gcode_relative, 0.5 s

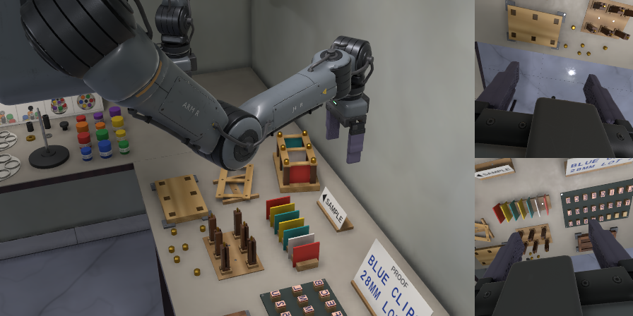R 547 53 368, 0 0 -100, 0 -100 0, 94. L 258 385 370, 0 0 -100, 0 -100 0, 94. Base. Camera 31 -923 1035, 23 81 -54, 96 -29 -3

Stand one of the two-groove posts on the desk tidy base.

M100 (base) 103.9 32.6 0.0
